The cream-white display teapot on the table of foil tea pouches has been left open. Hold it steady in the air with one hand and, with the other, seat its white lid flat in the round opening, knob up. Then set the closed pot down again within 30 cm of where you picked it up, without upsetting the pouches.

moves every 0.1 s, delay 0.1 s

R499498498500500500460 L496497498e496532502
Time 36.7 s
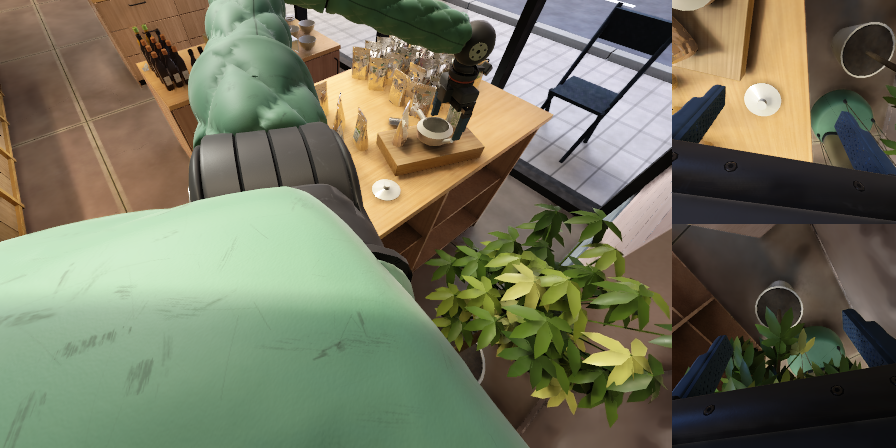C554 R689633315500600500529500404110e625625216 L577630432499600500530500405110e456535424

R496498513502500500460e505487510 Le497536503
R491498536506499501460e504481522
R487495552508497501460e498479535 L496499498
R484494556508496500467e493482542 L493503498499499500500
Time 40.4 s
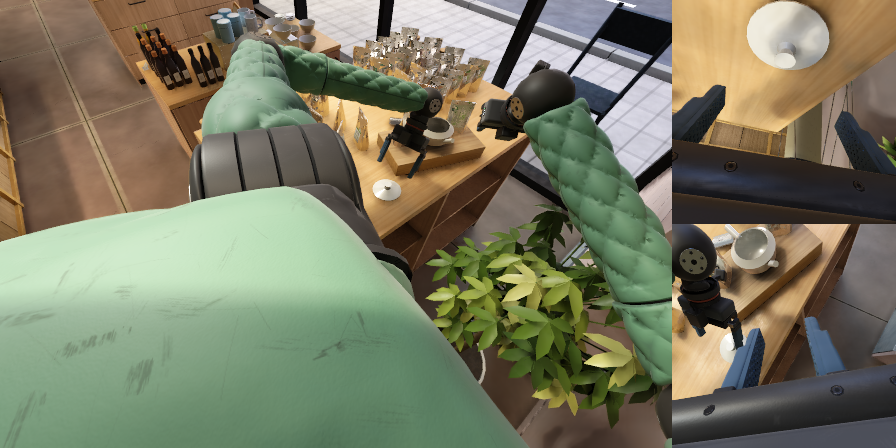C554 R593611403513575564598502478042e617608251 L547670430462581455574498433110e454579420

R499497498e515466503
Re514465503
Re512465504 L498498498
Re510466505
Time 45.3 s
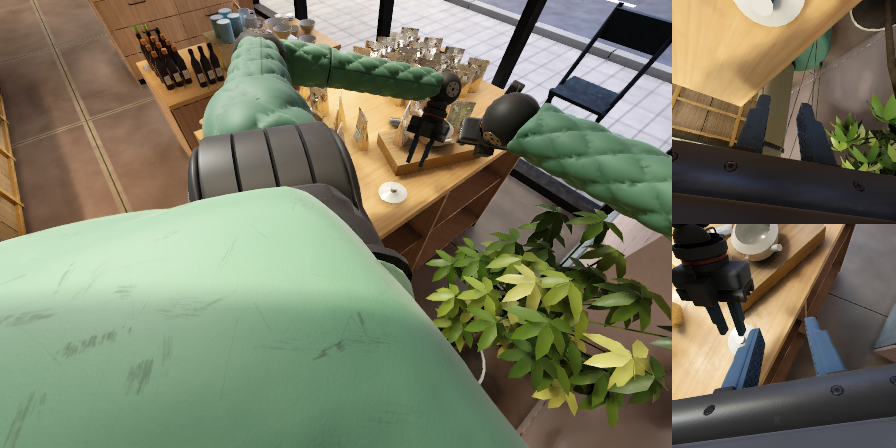C554 R584618398517575564597500475042e632563250 L558655419470580448587500450017e455578421

hold
L499498498500500500540
L498498499500500500540
L498498499500500500540
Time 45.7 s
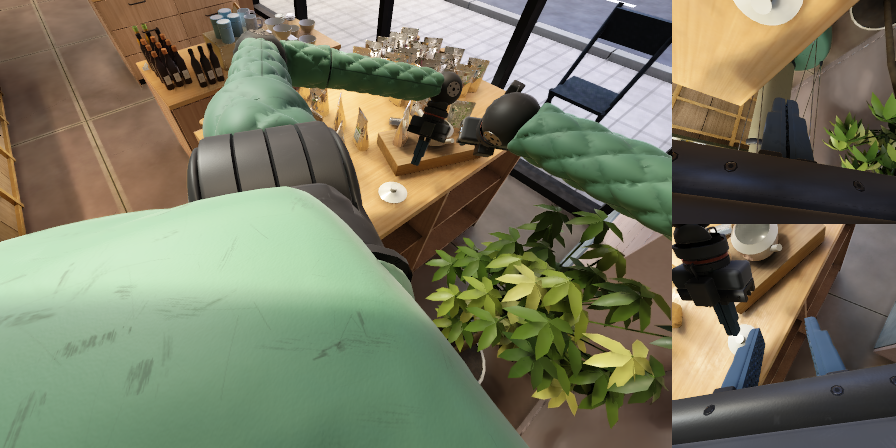C554 R584618398517575564597500475042e632563250 L559655419470579447587500450012e455578421

L497498499501500499540
L497498499501500499540
L498497499500500500540
L499498498500500500529
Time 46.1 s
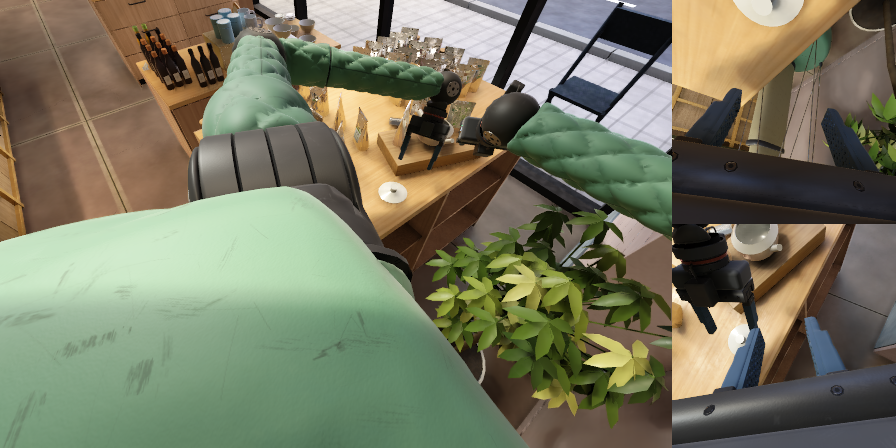C554 R584618398517575564597500475042e632563250 L559655419470580448587500450090e454577421

hold
L498498499
hold
hold
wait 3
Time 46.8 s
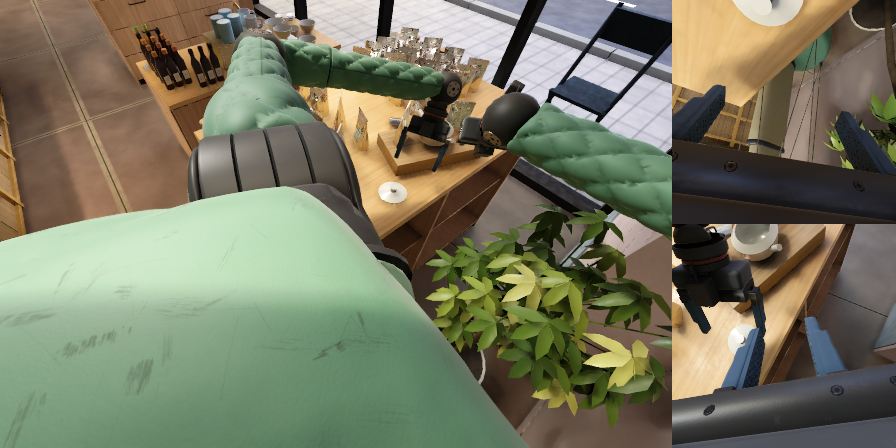C554 R584618398517575564597500475042e632563250 L559655419470580448587500450110e455578421

L497497498
L496496498
hold
hold
L498498498
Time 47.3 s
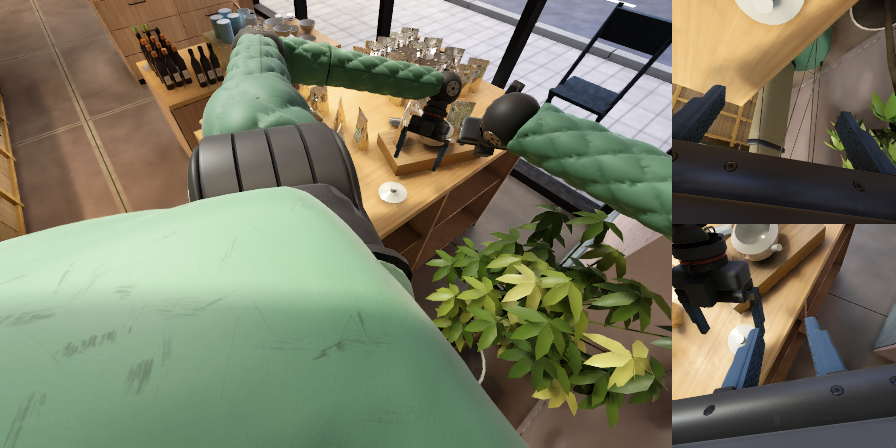C554 R584618398517575564597500475042e632563250 L558654419470580448587500450110e454576421

hold
L497503499500502500500
L495512501501507499500
L493522503502512499500
L492529505502516499500
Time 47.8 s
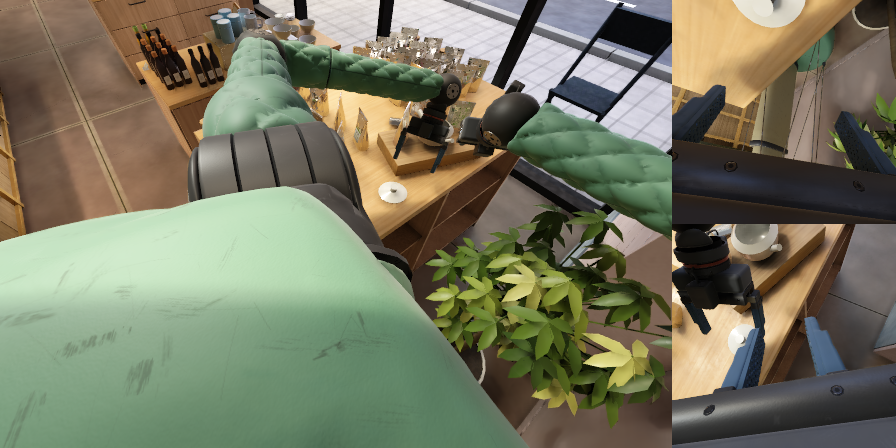C554 R584618398517575564597500475042e632563250 L558657419468580449584500446110e455579421

L492532505502518499500
L492529504501518499500
L491527503501519500500e516520497
L491524503501519501500e517514499
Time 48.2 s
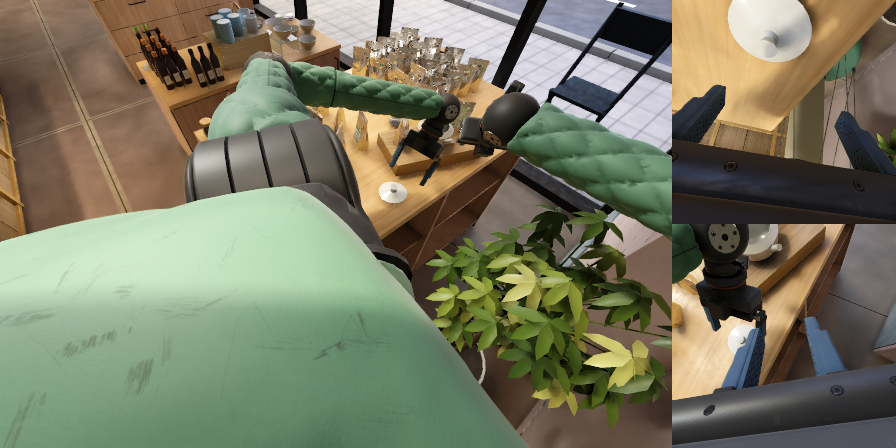C554 R584618398517575564597500475042e632563250 L555670421458581460568499427110e458589418

L492521504501519501500
L492520503500519501500
L492517502500519502500
L492515502500518502500
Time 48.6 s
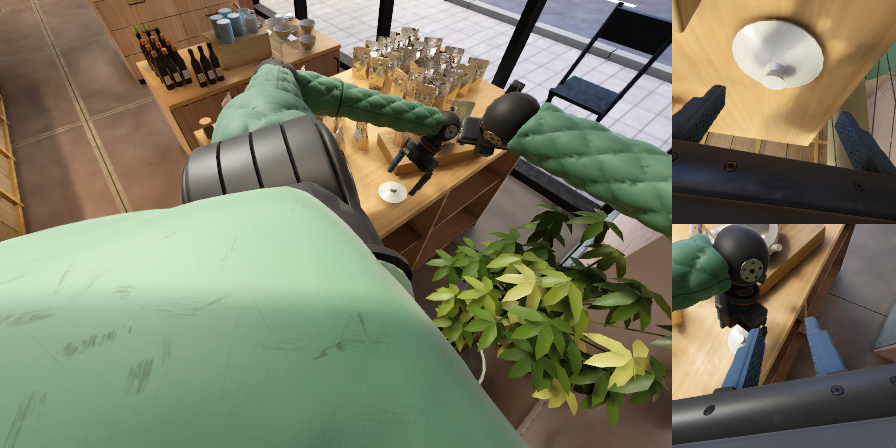C554 R584618398517575564597500475042e632563250 L552681423447581474545500411110e462593418

L493513502499518502500
L494511501499517503500
L495510501499513503500e514508499
L494512500499508502500e513504500
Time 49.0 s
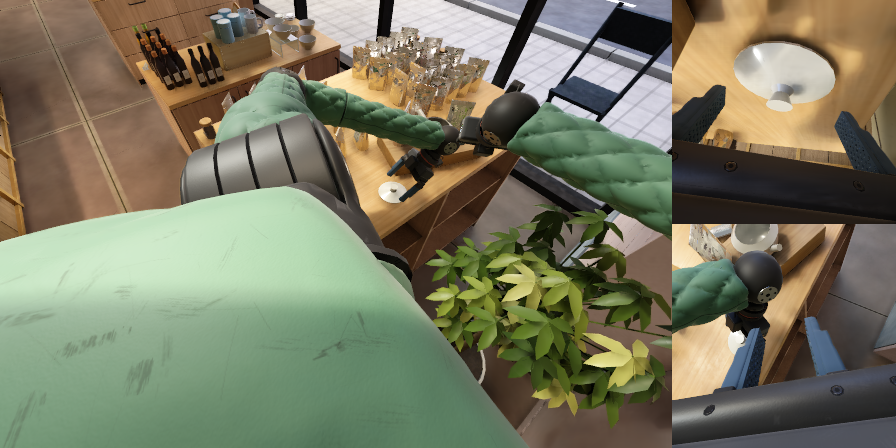C554 R584618399517575564597500475042e632563250 L549687425439578487521500402110e465597417

L494512500
L495512499500501500500
L497507499
L498503499
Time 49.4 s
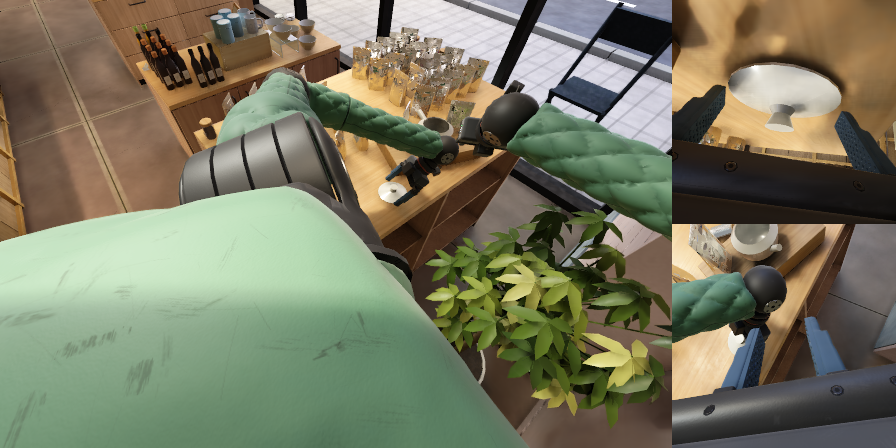C554 R584618399517575564597500475042e632563251 L547693425437577491513499401110e466597418

hold
hold
hold
hold
L499498499500500500460
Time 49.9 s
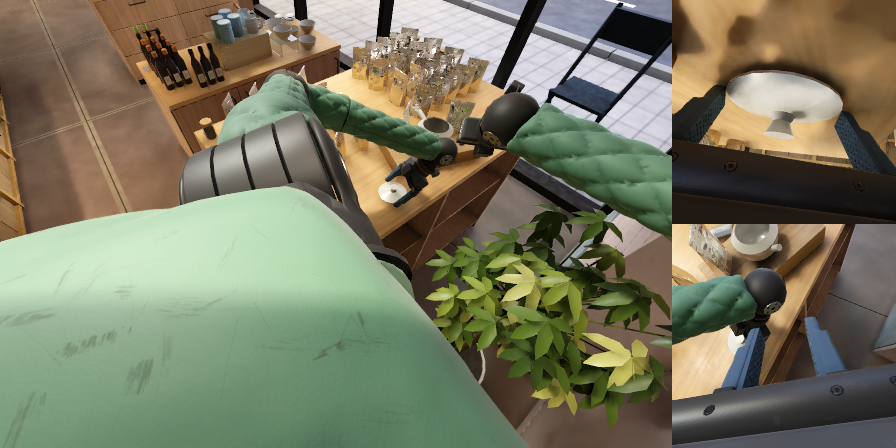C554 R584618399517575564597500475042e632563251 L547694425437577491513500401110e467598418

L499498498500500500460
L499498498500500500460
L499498498500500500490
L500494499500499500490
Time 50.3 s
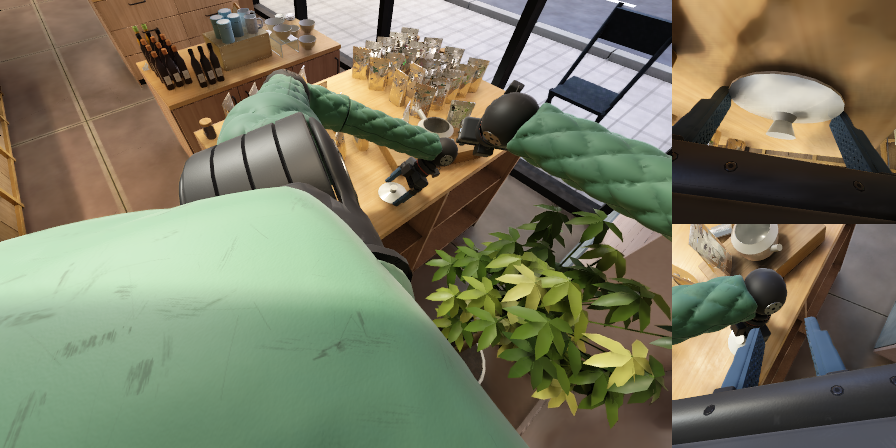C554 R584618399517575564597500475042e632563251 L547694425437577491513500401099e467598417

L501483499500498500490
R498499497 L504470498500495499500
R497500497 L506457496500490499500
R497501497 L509450494500486500500e504483506
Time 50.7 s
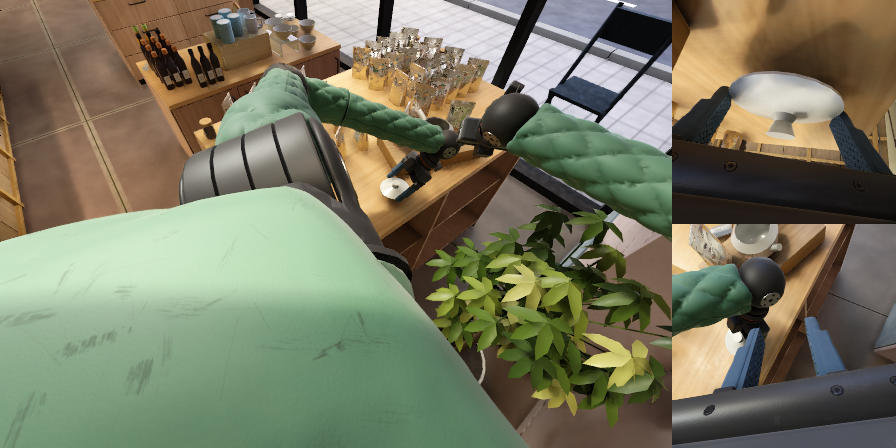C554 R583618398517575564597500475042e632563250 L548686425438577488518500402099e466594418

R497501497 L512447493500484501500e507481507
R497501497500501500500 L517450492500483500500e509488505
R497501497 L520454490500482500500e509497502
R497500497 L523456489500482500500e513495503
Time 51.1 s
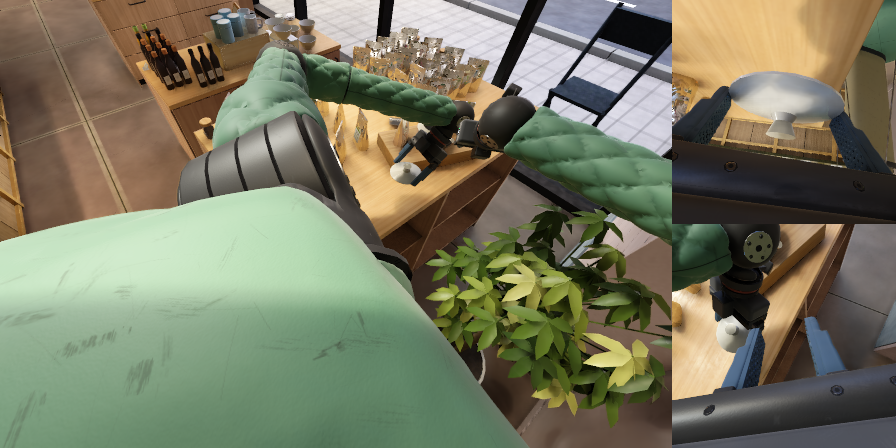C554 R583619398517575564597500474042e632564250 L555665422442577474541500409099e466584422

R497500497 L526459487500482500500e515499502
R497500497 L529460487500481500500e517505501
R497500497501500499500 L530464485499482500500
L532465485500482500500e521506501
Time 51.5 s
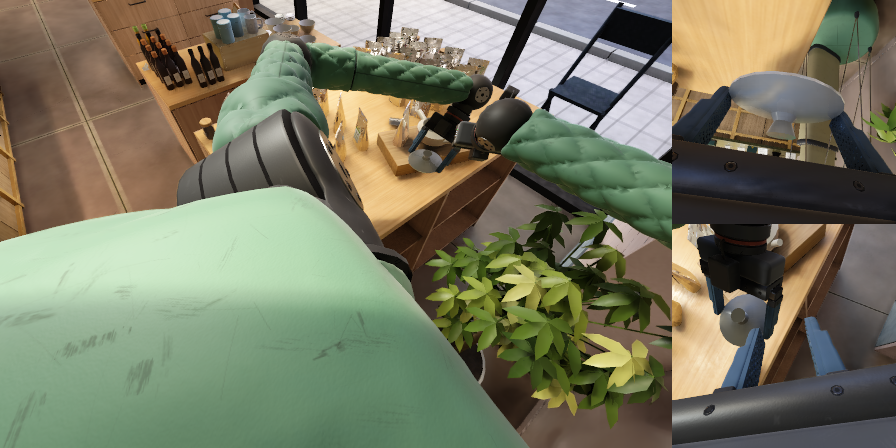C554 R582620397517575564596500474042e632564250 L566649417451577460564500423099e469580423

R498500497 L533468484500482500500e523505501
R497500497500501500500 L532471485500483500500e521511499
R497500497 L528476486500486499500
L520483490500490499500
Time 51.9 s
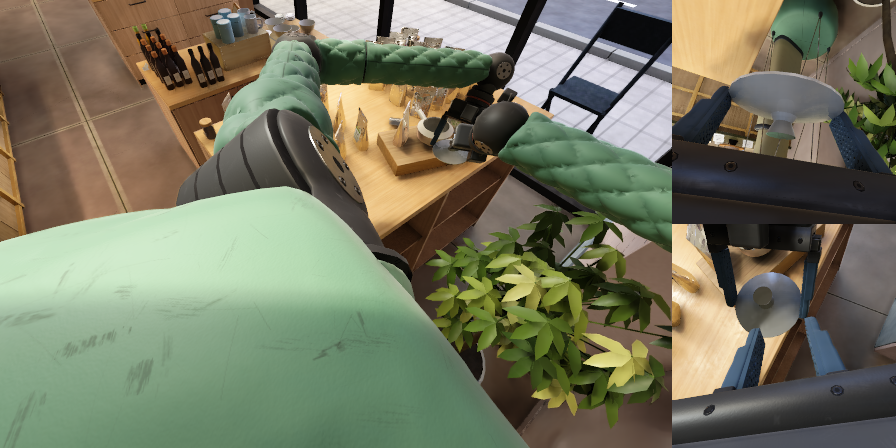C554 R581621397518574564596500473042e631565250 L580636411462577449581501441099e474580423

L509491495
hold
hold
hold
hold
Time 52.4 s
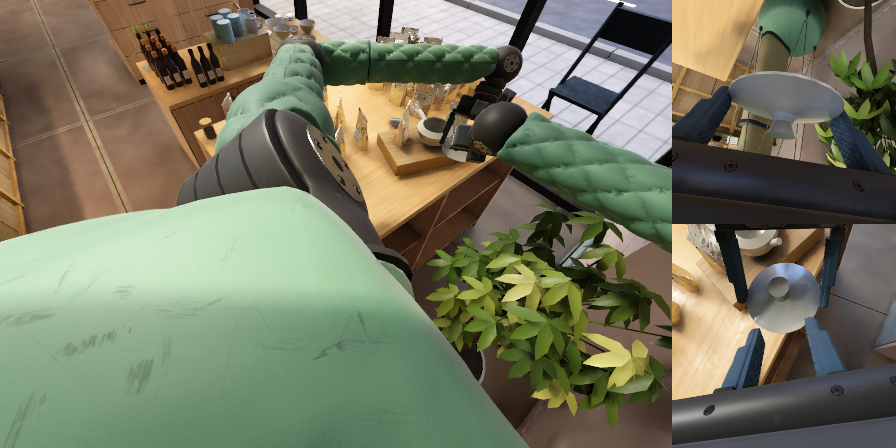C554 R581621397518574564596500473042e631565251 L584634410466577446584500446099e476582423

R499498498
R498497497 L500499498
hold
R499498497
hold
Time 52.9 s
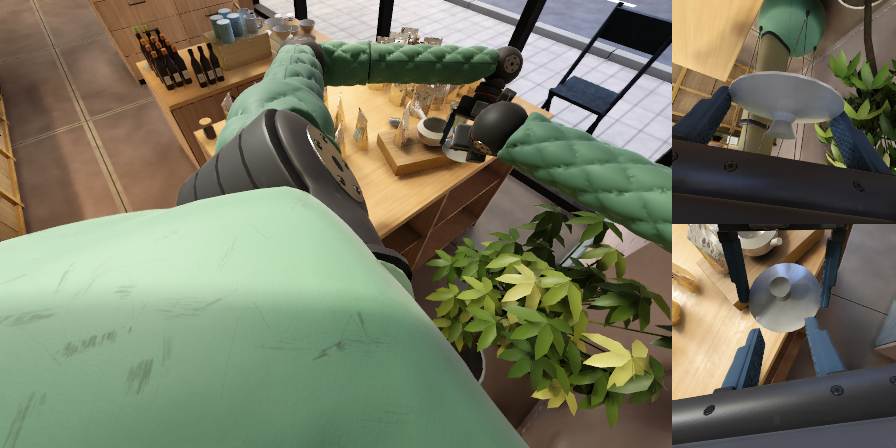C554 R580621396518574564596500473042e631565250 L584634410466577446584500446099e477582423

hold
R501500507
R504502517
R506506525
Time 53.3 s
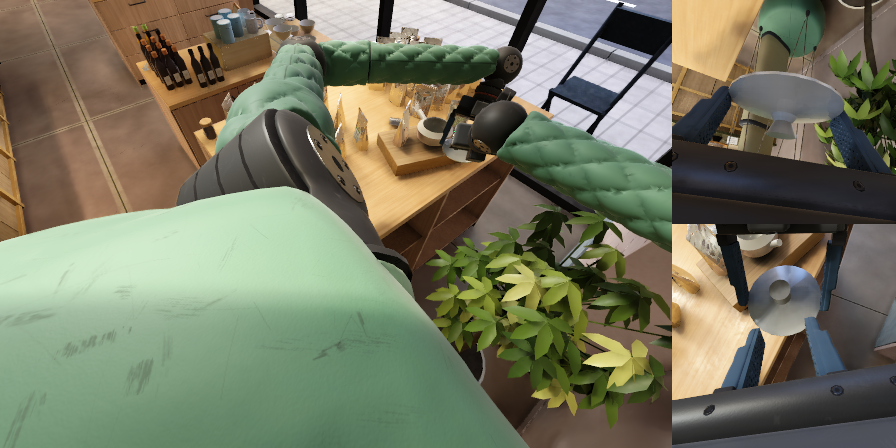C554 R582621400518574564596500473042e630565253 L584634410466577446584500446099e477582423

R508510529e481509524 L499498499
R507512525501501500500e482508522
R504512517e484512518
R503511510e487513513
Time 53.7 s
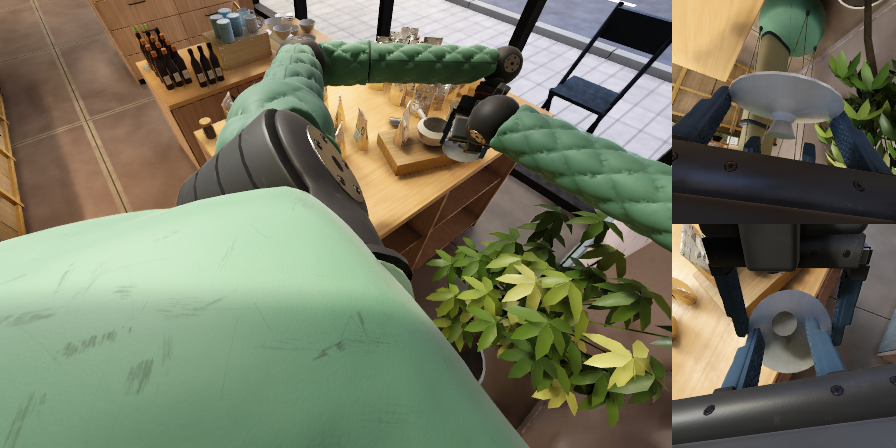C554 R585626410519574564596500472042e625567258 L584634409466577446584500446099e477582423

R501508505
R500504501
hold
hold
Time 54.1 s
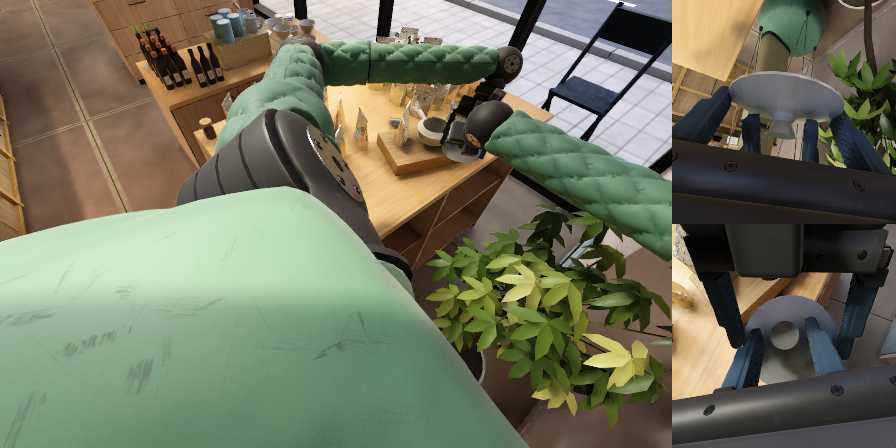C554 R585630412519574565596500472042e623570260 L584634409466577446584500446099e477582423

R499498499
hold
hold
R499498498500500500460
R499498498500500500460
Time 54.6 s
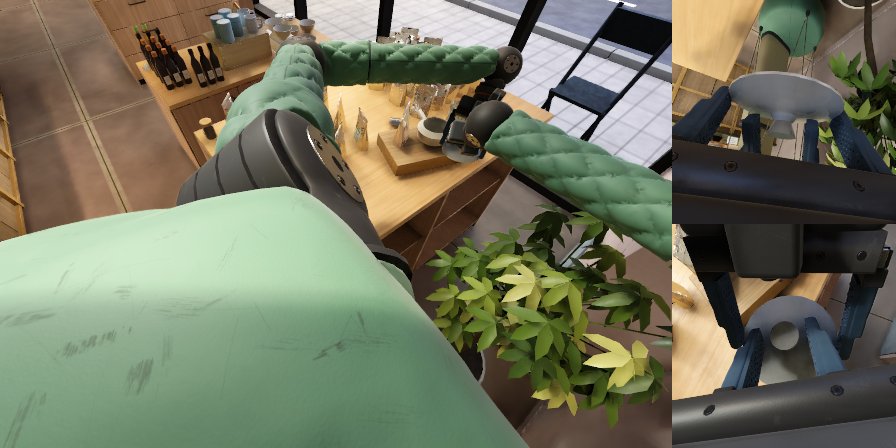C554 R585630413519574565596500472042e623570260 L584634409466577446584500446099e477582423

R499498498500500500460
R499498498500500500461
L500497499500500500500
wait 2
R498499498
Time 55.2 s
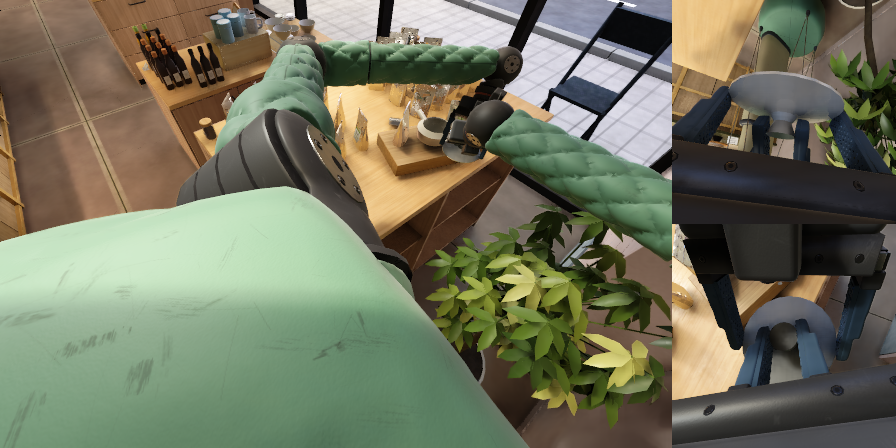C554 R586630413519574565596500472024e623570260 L584634409466577446584500446099e477582423

hold
hold
L499497498500500500511
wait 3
L500495505
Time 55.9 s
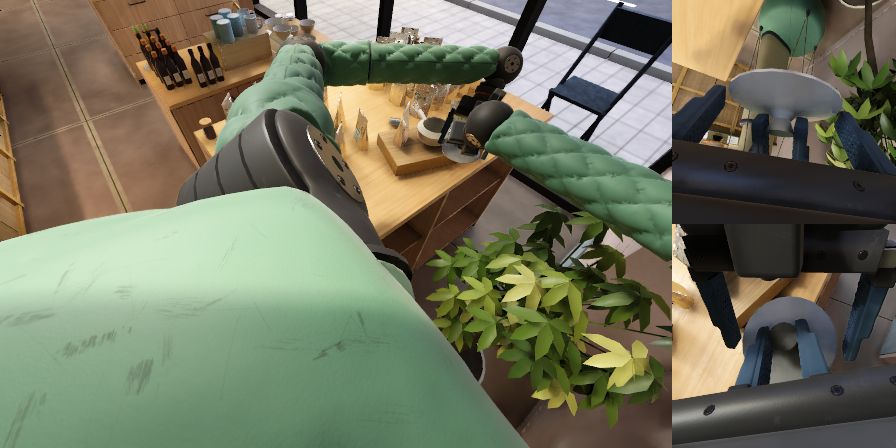C554 R585630412519574565596500472024e623570260 L584634409466577446584500446110e477582423

L502488515
R499497498 L501484524499502497500e512495502
R499496498 L499486528497507493500e509493502
R499494498 L497488531497511489500e507497501
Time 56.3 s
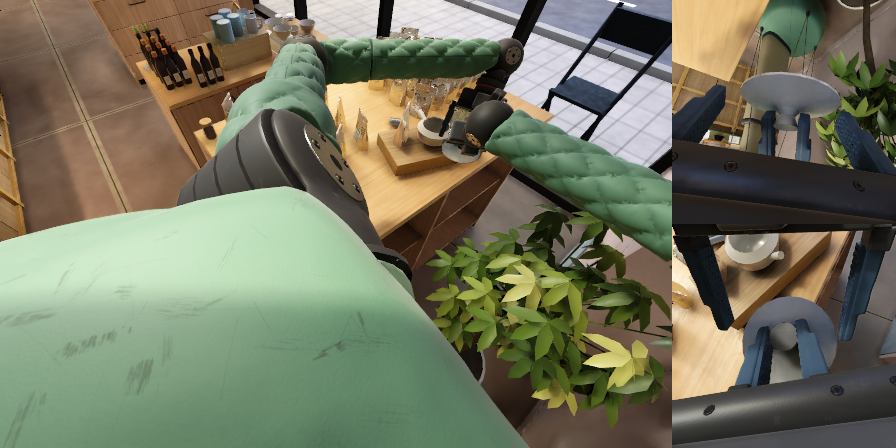C554 R585630412519574565596500472024e623570260 L585631415466577446584498445110e478580423

R498493498 L495491531496513487500
R498492498 L494492532496513486500
R498491498 L494494533496513486500
R499490498 L495494533497513487500
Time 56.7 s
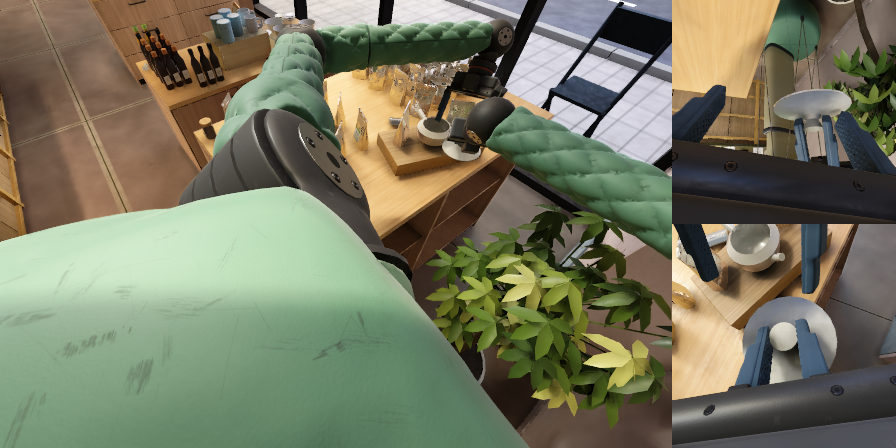C554 R585628412519574565596500472024e623569260 L584627429471579447571481432110e476576424

R499489498 L495495532497514487500
R498488498 L495496531497514487500
R498487498 L495496531497514487500
R497486498e495494507 L495496530498514487500
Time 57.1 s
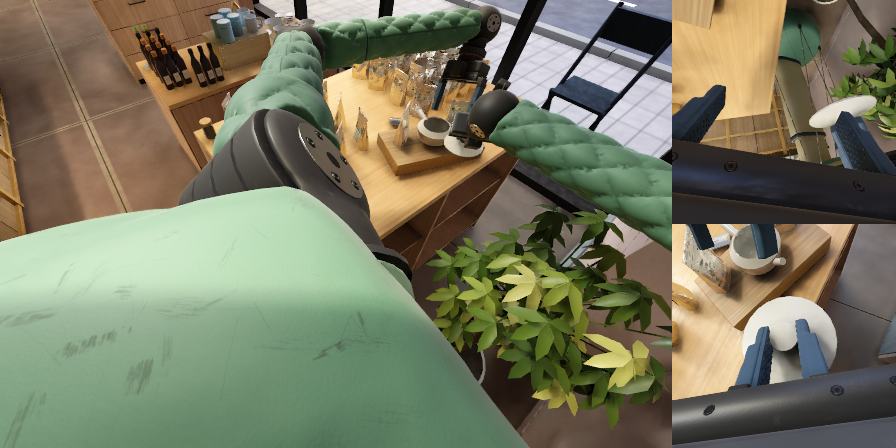C554 R585624412519574565596500472024e624567260 L582626444476582447551465422110e476576424

R497486498 L495497529498514487500
R497485498 L495498527498515487500
R498485498 L496499525498515487500
R498486498 L497498523499514487500
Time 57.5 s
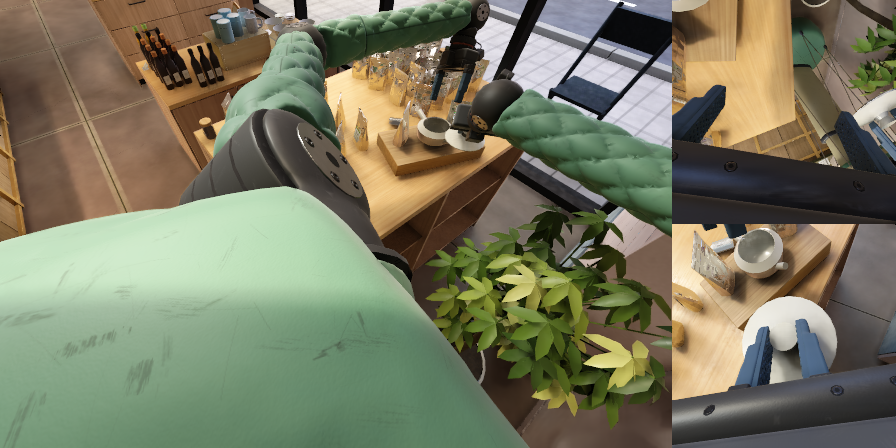C554 R584619412519574565596500472024e624564260 L580625457481584448526454415110e478576424

R498489498 L498498521499514487500
R498490498 L498499520499514487500
R499492498 L499500518500514487500
R499494498 L499500517500515487500
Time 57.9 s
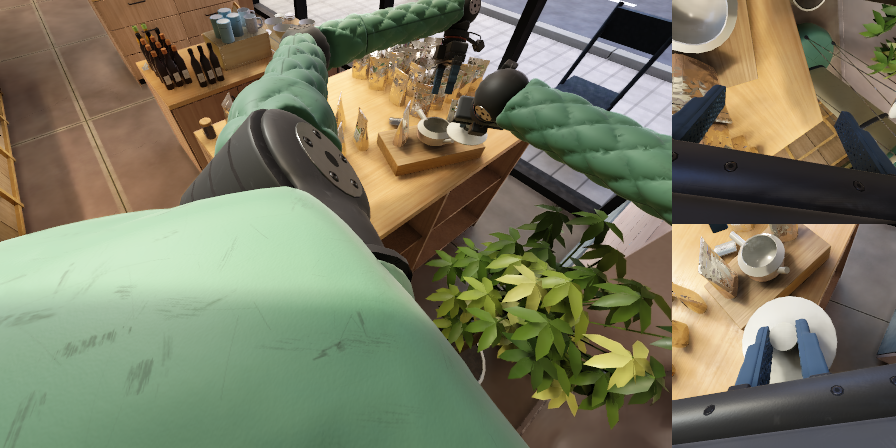C554 R584614412519574565596500472024e625562260 L580625467486585450498449414110e480577424

L499501515500515487500
L499501514500515487500
L498502514500514488500
L498503514501514488500
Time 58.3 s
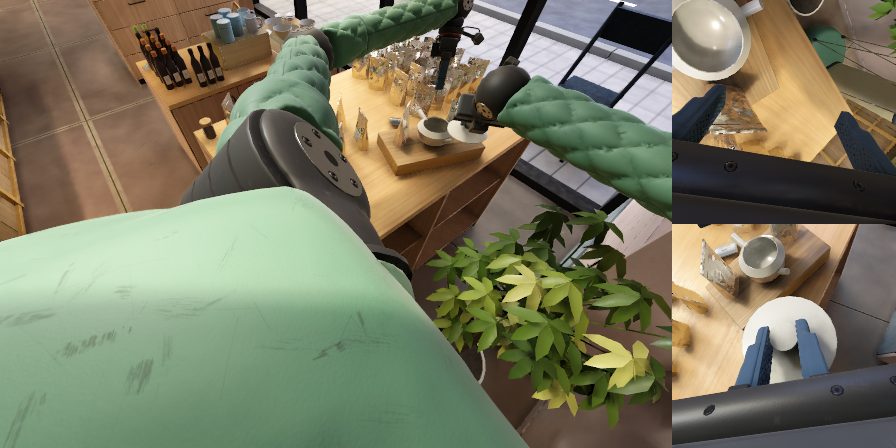C554 R584613412519574565596500472024e625561260 L580627474492587451470451418110e481578424

L497505514501515487500
L495506515501515487500
L493506517501515488500e521506499
L492507519502515488500
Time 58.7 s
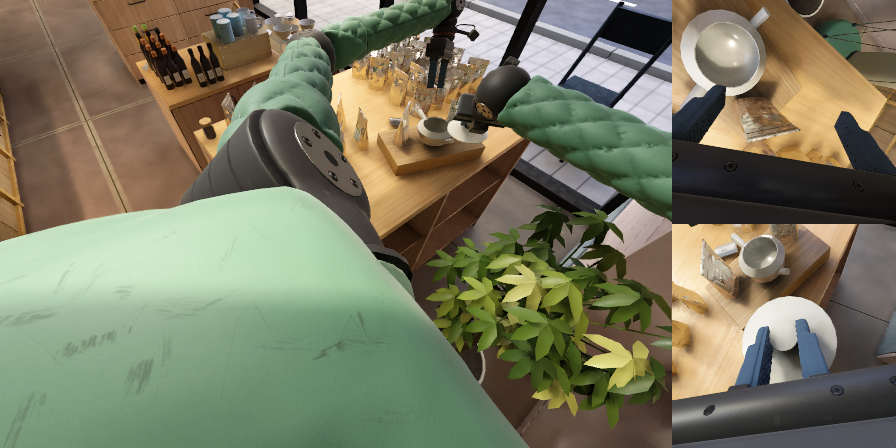C554 R584613412519574565596500472024e625561260 L580629481498588453444460427110e483579423

L490509521503515488500
L487512524502514488500
L483514529502515488500
L481514530503514489500
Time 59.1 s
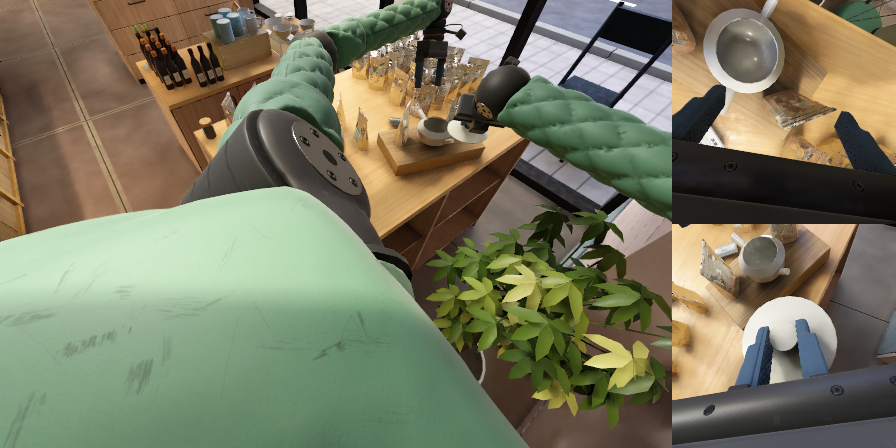C554 R584613412519574565596500472024e625561260 L576634491503589455424473441110e484579423

L481513528503511491500
L485508519502508494500
L492503506
hold
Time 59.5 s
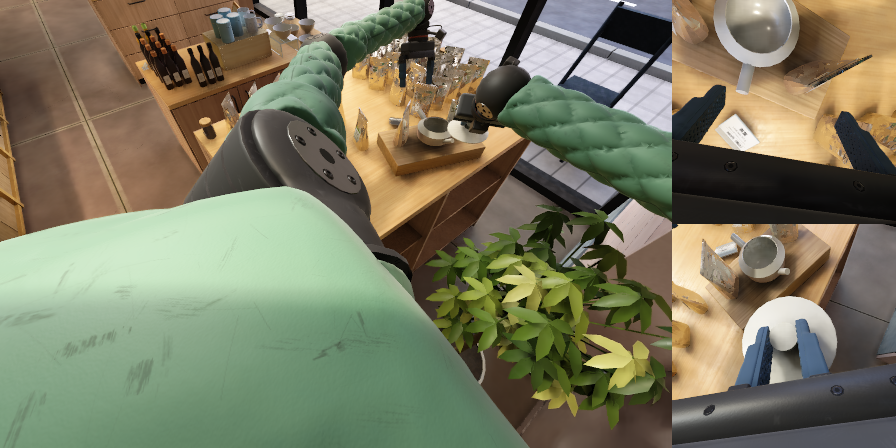C554 R584613412519574565596500472024e625561259 L569640503507589456412485455110e490581423

hold
hold
L504509497500499500460
L511522496500499500460
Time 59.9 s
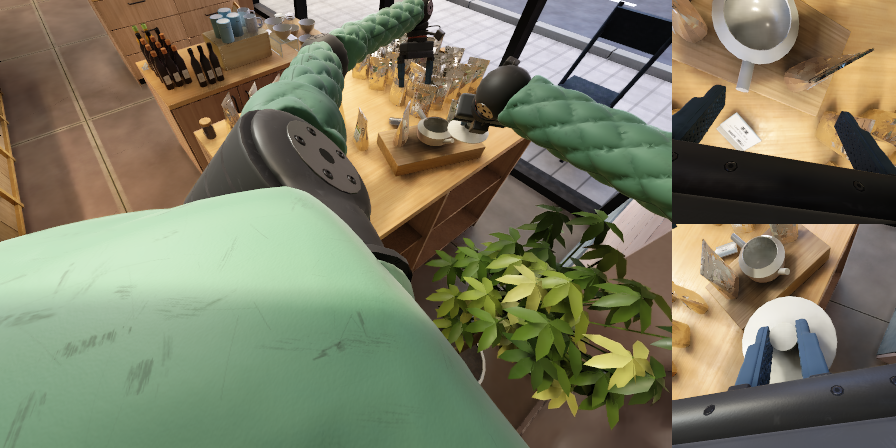C554 R584613412519574565596500472024e625561259 L569640503507590456412485456110e490581423

L518534494500500499460
L520540492
L520544488500500500460
L516543486500500500473
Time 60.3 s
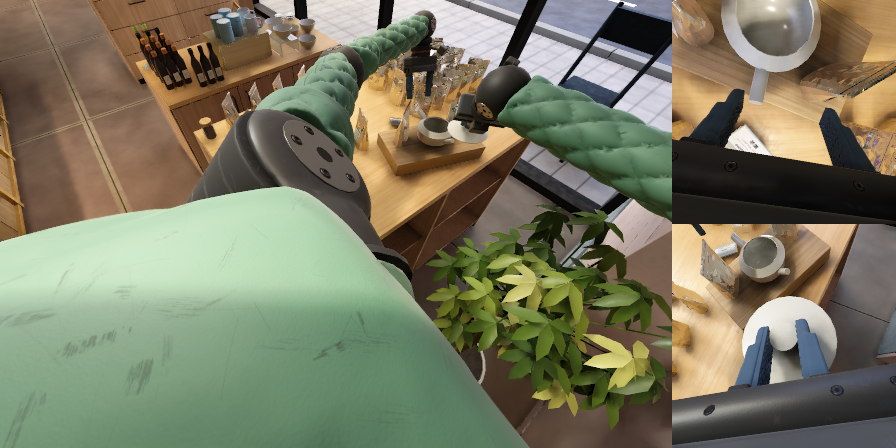C554 R584613412519574565596500472024e625561260 L576654503508589455412485455069e501587420

L510537483
L505531483
L500521486
L499514487500499499500
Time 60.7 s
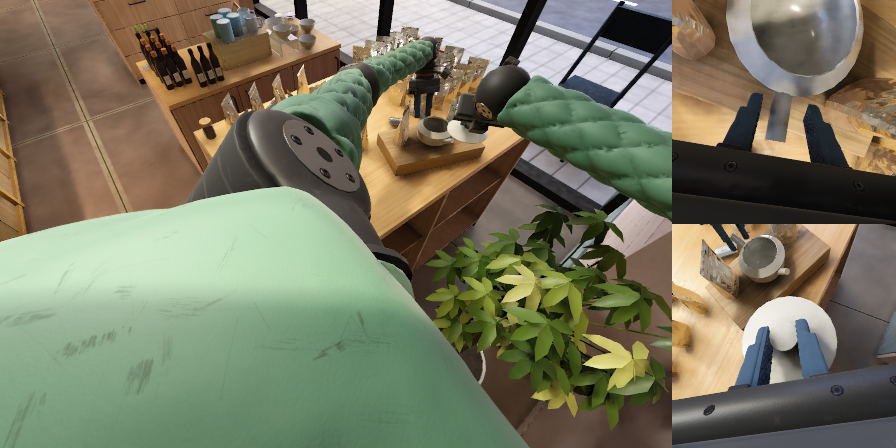C554 R583613412519574565596500472024e624561259 L582670498507589455412485456042e509594417

R499498499 L497505491
hold
hold
hold
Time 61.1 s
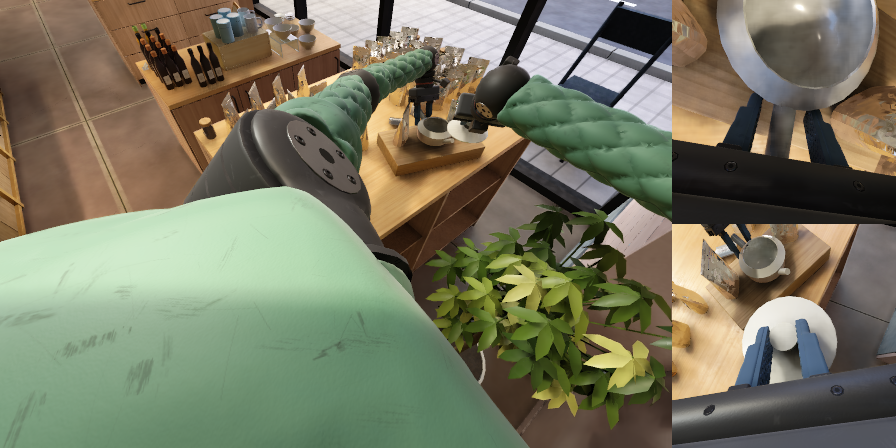C554 R584613412519574565596500472024e625561260 L583675496508589455412485455042e509597416

L497497495
hold
hold
R499498498 L496496495
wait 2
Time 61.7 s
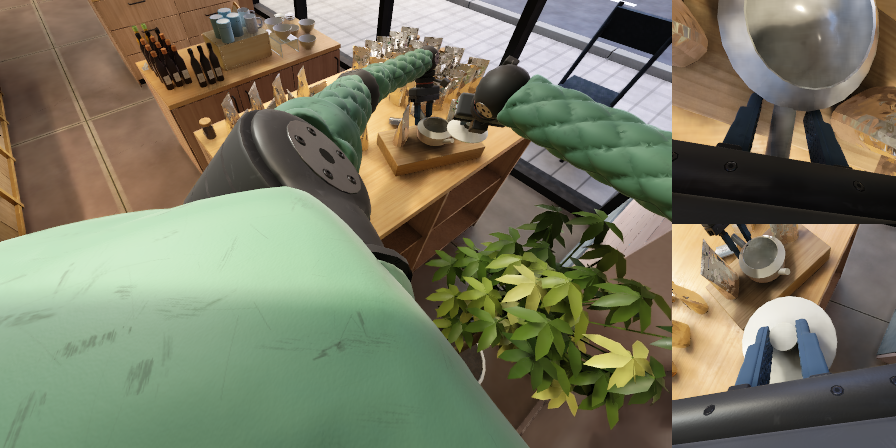C554 R584613412519574565596500472024e624561260 L583675496508589455412485455042e509597416

L497498496
hold
L497498495501500500460
L497497495501500500460
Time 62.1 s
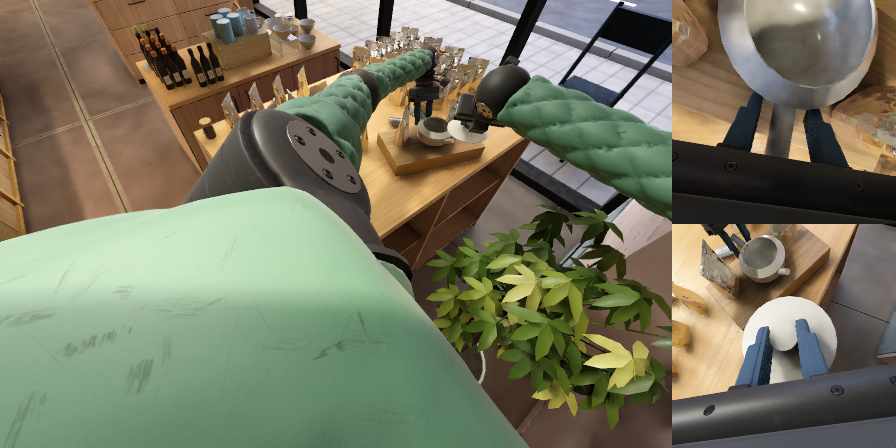C554 R584613412519574565596500472024e624561260 L583675496508589455412485455042e509597416

L496497495500500500460
hold
L497498495
hold
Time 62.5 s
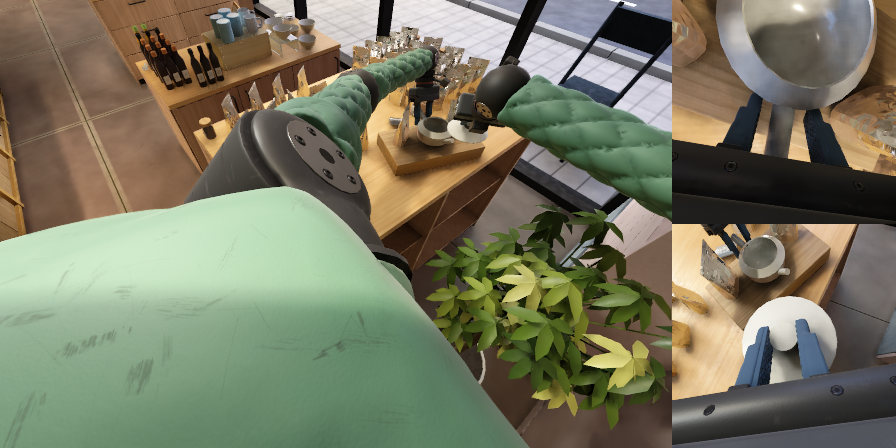C554 R584613412519574565596500472024e624561260 L583675496508589455412485456042e509597416

hold
L497497495501499500471
hold
hold
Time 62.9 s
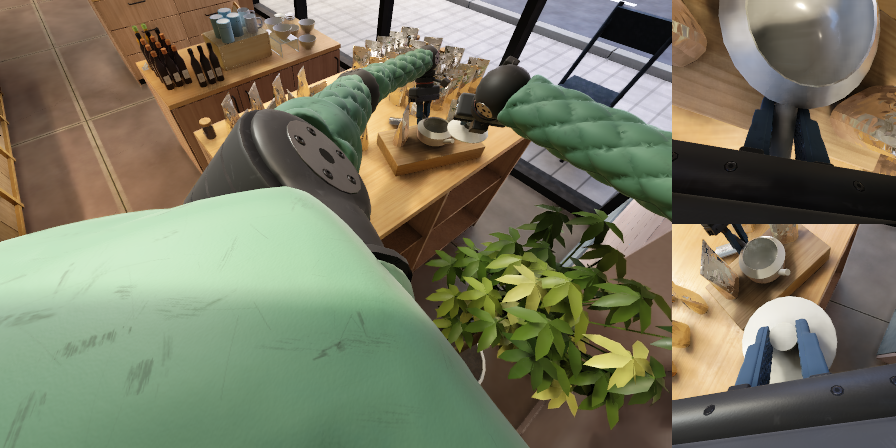C554 R584613412519574565596500472024e624561260 L583675496507589455412485455020e508597416

L497493496
L497486496
L497476496
L497466496499500499500e515486502
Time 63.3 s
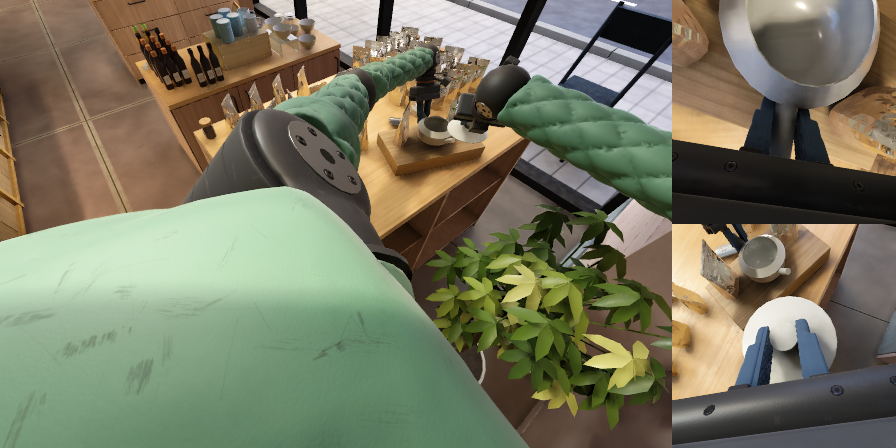C554 R584613412519574565596500472024e624561259 L583673496507589456412485455020e506596416

L498462497
L499466497
L499476496
hold
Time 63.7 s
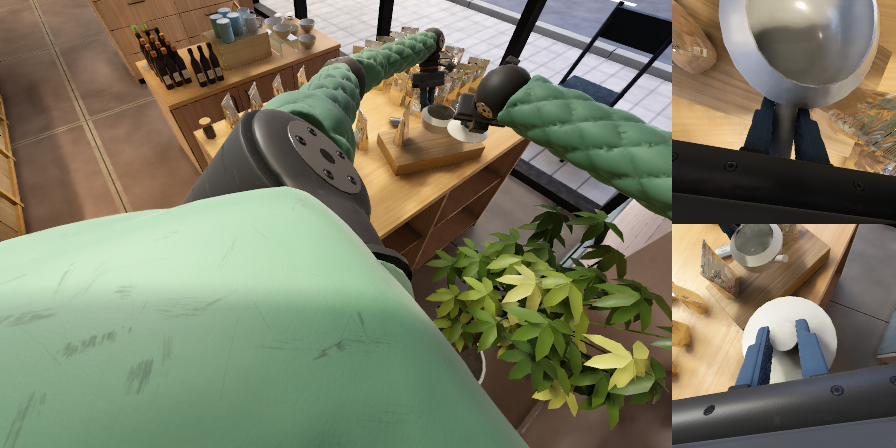C554 R584613412519574565596500472024e625561259 L583660496507589455412485455020e500591419

L498496498
hold
hold
R502502501500498500500 L500493485
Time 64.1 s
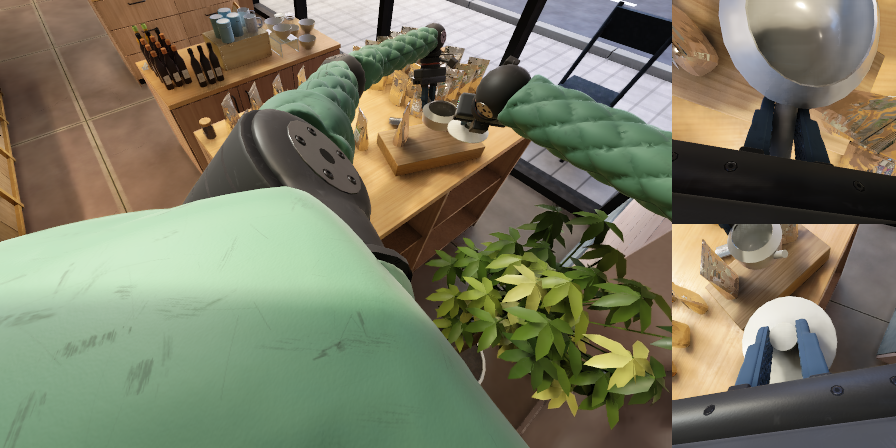C554 R584613412519574565596500472024e624561260 L583658496507589455412485455020e500590419

R506506504500496500500e493506508 L502490470
R510508507500494500500 L504487456499501499500
R511507509500493500500 L506485448
R514507510500492499500 L507483444499501499500e480497501
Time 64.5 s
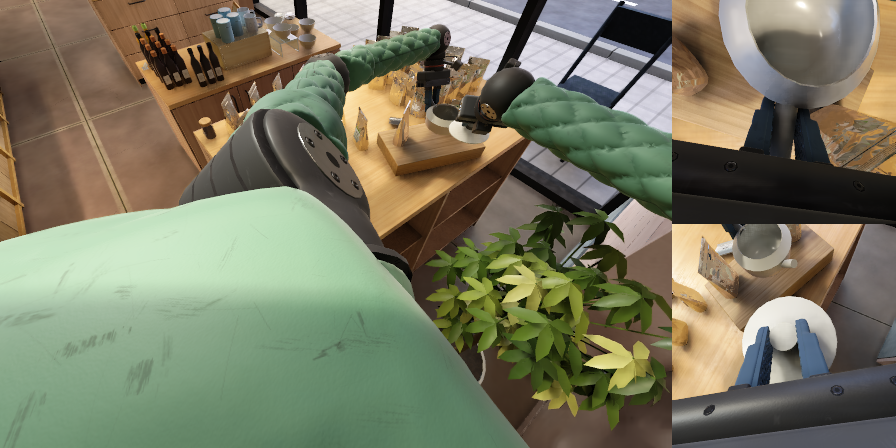C554 R586616414515574565597500477024e624562259 L585655485507589456412485456020e489590420

R515505511501492499500 L506483442499501499500
R514503511501491500500 L506483444499501500500
R512504510500491500500 L506484444498502500500
R511505509500491500500 L505483446
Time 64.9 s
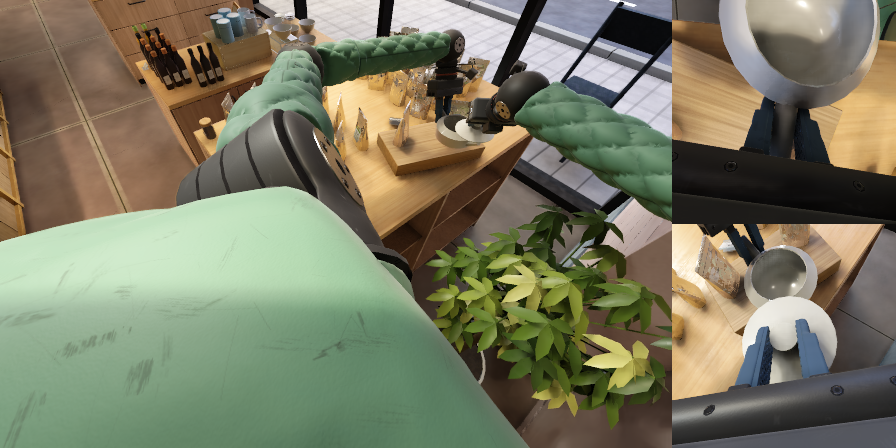C554 R593619420507574567599500489024e624564260 L588650462506589456411485457020e475584422

R509507508500491500500 L503484449499502499500
R507508505500492500500 L501485459
R503507502501494500500e489513511 L500489469499501500500
R501503499e491508509 L500492483
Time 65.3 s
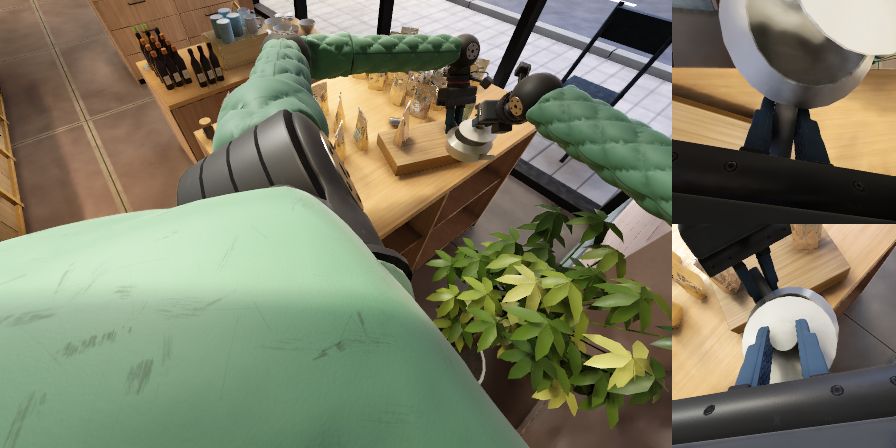C554 R597623424499574567600500502024e622568262 L590645442505589455410485460020e468579422

R500500498
hold
hold
hold
